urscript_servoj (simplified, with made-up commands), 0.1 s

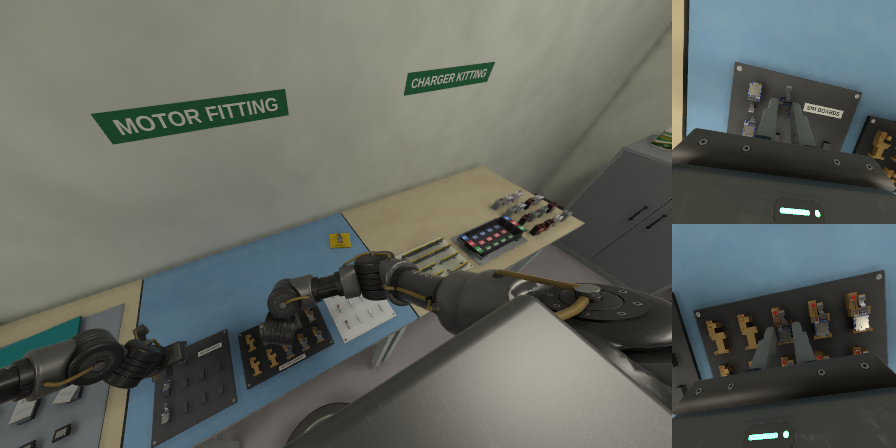R joints 46 5 -86 82 -65 -63 147, 451 2 30, 38 2 -92, 3 -100 -1, 23. L joints 72 39 -122 97 -35 -33 -41, 497 301 43, 31 0 -95, 0 -100 0, 18. Torso joints 904. Base. Camera 123 -36 796, 63 -31 -71, -44 -90 0
right: servoj([0.8057, 0.0800, -1.5068, 1.4353, -1.1300, -1.1025, 2.5708])
right: rq_move(201)
left: servoj([1.2532, 0.6873, -2.1275, 1.6877, -0.6164, -0.5688, -0.7170])
left: rq_move(214)
set_torso([0.904])
set_base([0.000, 0.000, 0.0000])

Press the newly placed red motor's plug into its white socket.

right: servoj([0.8034, 0.0783, -1.4900, 1.4441, -1.1653, -1.1095, 2.5894])
right: rq_move(179)
left: servoj([1.2530, 0.6870, -2.1275, 1.6868, -0.6163, -0.5677, -0.7175])
left: rq_move(218)
set_base([0.000, 0.000, 0.0001])
